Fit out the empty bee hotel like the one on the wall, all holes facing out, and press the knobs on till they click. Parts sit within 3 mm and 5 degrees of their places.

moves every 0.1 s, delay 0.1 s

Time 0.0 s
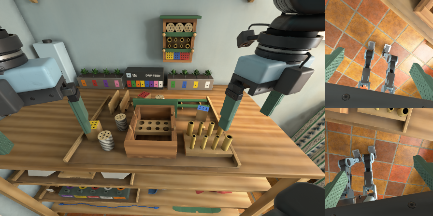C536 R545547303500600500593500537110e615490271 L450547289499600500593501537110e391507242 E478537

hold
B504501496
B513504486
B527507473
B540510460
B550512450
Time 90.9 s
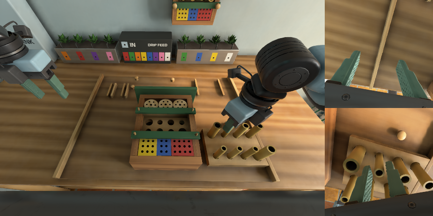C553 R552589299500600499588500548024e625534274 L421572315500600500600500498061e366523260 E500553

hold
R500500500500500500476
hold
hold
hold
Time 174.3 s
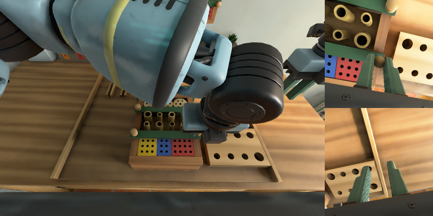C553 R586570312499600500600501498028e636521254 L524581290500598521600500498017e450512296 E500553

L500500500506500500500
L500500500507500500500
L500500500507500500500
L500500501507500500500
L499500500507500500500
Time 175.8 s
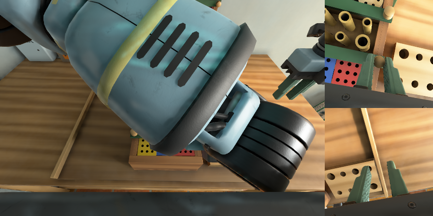C553 R586569312499600500600501498028e636521254 L523581290500587550600500498017e457505291 E500553

hold
hold
hold
hold
L500498500
L500496500
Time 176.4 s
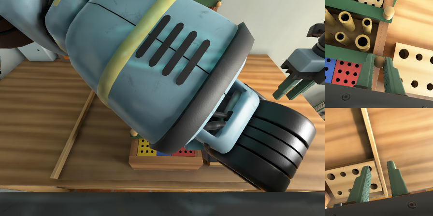C553 R586570312499600500600501498028e636521253 L523581290500587549600501498017e457505291 E500553

hold
L500499500
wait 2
L500500500501500501500
L500500501e502495497
L500502502e501497498
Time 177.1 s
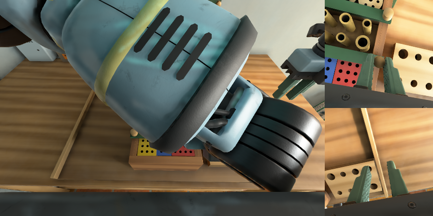C553 R586570312499600500600501498028e636521253 L523580290500587550600501498017e457504291 E500553

L500504501
L500506500
L500505500
L500500500
hold
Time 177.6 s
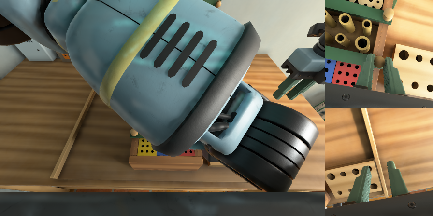C553 R586569312499600500600501498028e636521254 L523581291500586551600501498017e458503290 E500553

hold
hold
hold
hold
L500498500
L500497500
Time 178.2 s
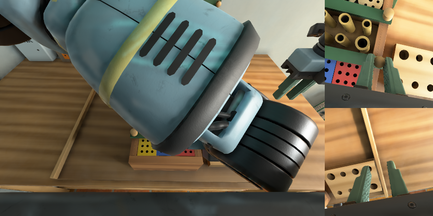C553 R586569312499600500600501498028e636521253 L523580290500587550600501498017e457504290 E500553

L500497500
hold
hold
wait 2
L500501499500500499500
L500502499
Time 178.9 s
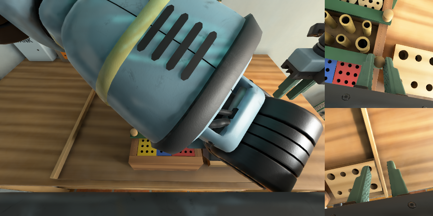C553 R586569312499600500600501498028e636521253 L523580290500587550600501498017e457503290 E500553

L500504500
L500506500
L501506500
L500500500
hold
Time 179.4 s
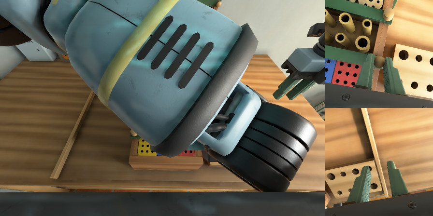C553 R586569312499600500600501498028e636521254 L524581291500586551600500499017e458504290 E500553

hold
hold
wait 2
L501498500
L501497500
L500497500
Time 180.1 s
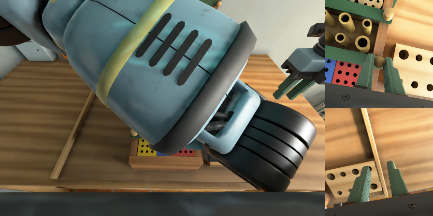C553 R586569312499600500600501498028e636521253 L523580290500587550600500498017e457504290 E500553

hold
hold
hold
Le500504502
Le499512506
Le498516508
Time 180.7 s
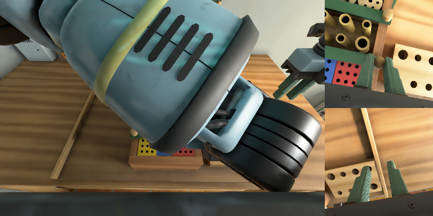C553 R586569312499600500600501498028e636521253 L523580290500587550600501498017e457504291 E500553

Le498517508
L500501500
L501501499501500500500e501505502
L501502499e502504501
L500505500
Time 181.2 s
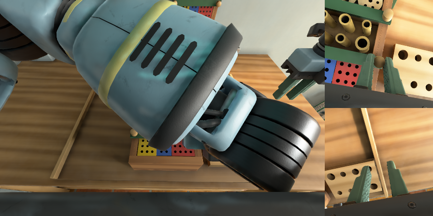C553 R586569312499600500600501498028e636521253 L524580290501586551600500498017e456510294 E500553

L500506500
L500505500
L500499500
L500497500
hold
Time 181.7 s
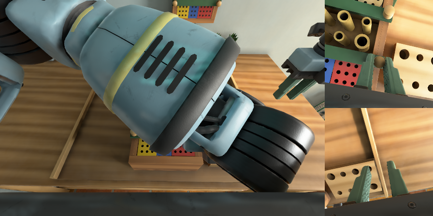C553 R586569312499600500600501498028e636521253 L524581290500586551600500498017e457511294 E500553

hold
hold
hold
Re500495500 L501497500e501495499
L501495500
L500497500
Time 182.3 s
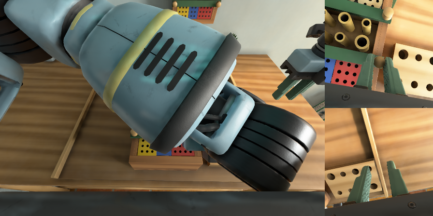C553 R586570313499600500600501498028e636522254 L524581291501586551600500498017e457512294 E500553

L499501500
hold
hold
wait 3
L500503500499500500500
L500505500
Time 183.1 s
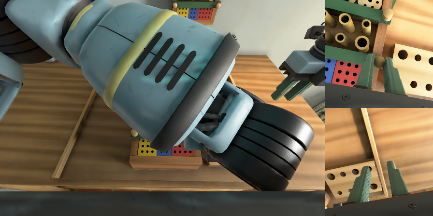C553 R586571313499600500600501498028e636522254 L524581291501586551600500498017e456511294 E500553

L500506500
L500504500
L500504500
hold
hold
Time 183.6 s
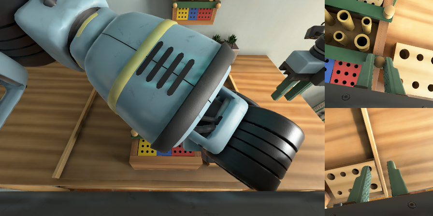C553 R586571313499600500600501498028e636522254 L524584291500587550600500498017e457513295 E500553

hold
L500500500500500500510
L500500500500500500507
hold
hold
L500496500
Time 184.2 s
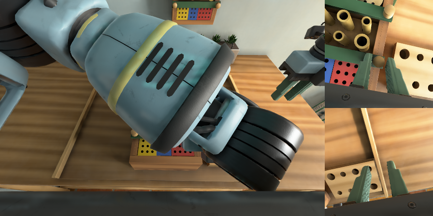C553 R586571313499600500600501498028e636522254 L524584291501587550600500498024e457513295 E500553

L500488500
L500487500496500500500
L500493500488500500500
L500499500479500500500
L500500500474500500500
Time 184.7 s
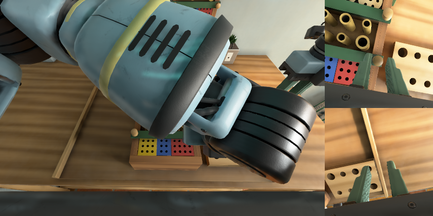C553 R586571313499600500600501498028e635522254 L524580290500590543600500498024e454513296 E500553

L500499500473500500500
L500498499476500500500
L500499499484500500500e496510503
L500499500493500500500
hold
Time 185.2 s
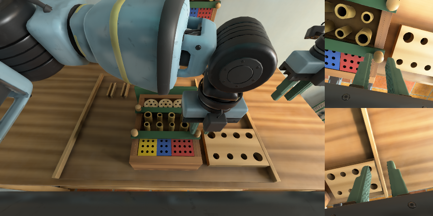C553 R586571313499600500600501498028e636522254 L524579290500600502600500498024e447523299 E500553

L500500499
hold
L500501500500500500476
hold
hold
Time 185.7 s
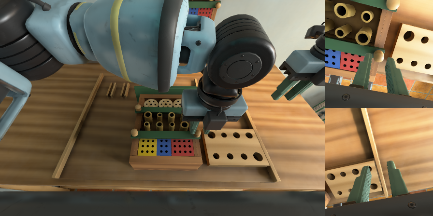C553 R586571313499600500600501498028e636522254 L524579290500600500600500498022e447523299 E500553

hold
hold
hold
L500502500
L500506500
L500510500500500501500
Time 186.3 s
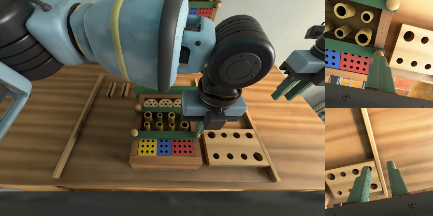C553 R586571313499600500600501498028e636522254 L524579290500600500600500498000e447523300 E500553

L500512500
L500513500
hold
L500512500
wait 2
L500501500
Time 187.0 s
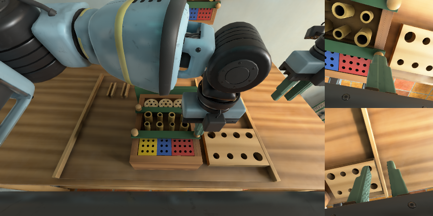C553 R586571313500600500600500498028e636522254 L524581290499600501600501498000e448524300 E500553

L500491503
L501487521
L500490540
L500500549
L500507547e502507501
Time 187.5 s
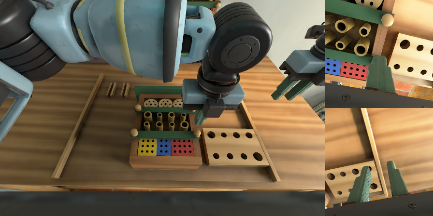C553 R586571313499600500600501498028e636522254 L524577298499600500600501498000e447523300 E500553

L500510529e503505501
L500510510
L501511501
L500512500
L500513499
